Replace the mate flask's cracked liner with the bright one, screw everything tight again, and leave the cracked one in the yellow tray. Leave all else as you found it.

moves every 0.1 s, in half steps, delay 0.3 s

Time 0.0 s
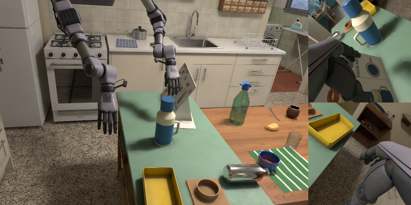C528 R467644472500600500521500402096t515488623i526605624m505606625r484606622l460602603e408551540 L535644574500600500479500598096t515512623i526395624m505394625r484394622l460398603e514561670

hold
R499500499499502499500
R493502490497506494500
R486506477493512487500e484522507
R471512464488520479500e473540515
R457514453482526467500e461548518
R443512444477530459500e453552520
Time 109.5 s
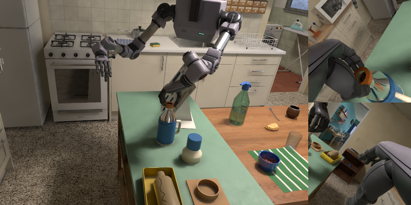C528 R448625554518582446526443422096t515487623i526604625m505606625r484606622l460603603e474617665 L532633508496600500595504469038t515480624i523428625m505427625r488434621l468433609e586601570

L500510500
hold
hold
L500504500
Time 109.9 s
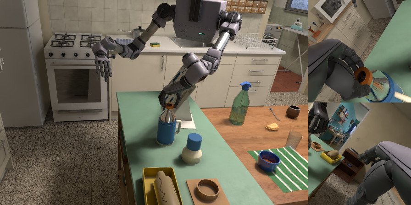C528 R448625554518582446526443422096t515487623i526604625m505606625r484606622l460603603e474617665 L532635508496600500595504469038t515480624i523428625m505427625r488434621l468433609e586601570

L500510500
hold
hold
hold
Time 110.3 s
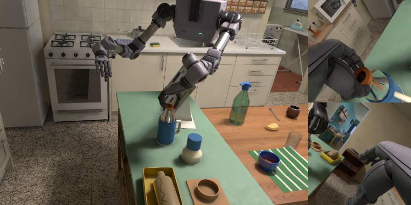C528 R448625554518582446526443422096t515487623i526604625m505606625r484606622l460603603e474617665 L532636508496600500595504469038t515480624i523428625m505427625r488434621l468433609e586602570

Lt502491498i500505499m500505499
Lt500497500i500502500m500502500
Lt500501500i500499500m500499500
Lr500499500l500499500
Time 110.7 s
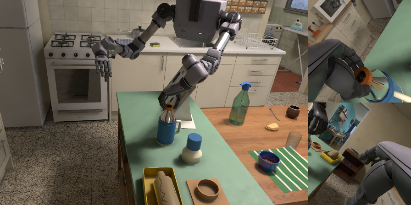C528 R448625554518582446526443422096t515487623i526604625m505606625r484606622l460603603e474617665 L532636508496600500595504469038t515481624i523428625m505427625r488434621l468433609e586602570

Li500499500m500499500r500498500l500498500
Lt500501500i500499500m500499500
Lt500503500i500497500m500497500r500496500l499496500
Lt500507500i501493500m500493500r499491500l498492500
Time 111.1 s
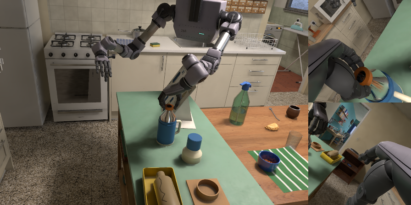C528 R448625554518582446526443422096t515487623i526604625m505606625r484606622l460603603e474617665 L532636508496600500595504469041t515482625i523426626m505426625r487433621l468432609e586602570

Lt500508500i501491500m500491500r499485500l498489500
Lt500507500i501491500m500492500r499487500l498489500
Lr499491500
Li500498500l499496500
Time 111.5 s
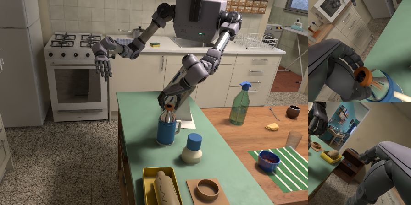C528 R448625554518582446526443422096t515487623i526604625m505606625r484606622l460603603e474617665 L532637508496600500595504469054t515488625i523420626m505419626r487424622l466424609e586602570

Ll499497500
hold
Ll500498500
hold
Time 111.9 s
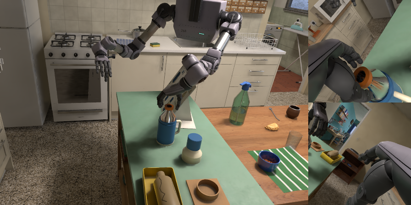C528 R448625554518582446526443422096t515487623i526604625m505606625r484606622l460603603e474617665 L532637508496600500595504469062t515492625i524415626m505415626r486415622l464416609e586602570

hold
L500482500
L500462500t500502500i500498500m500498500r500497500l500498500
L501450499500498500500t500505500i501494500m500494500r499494500l499495499
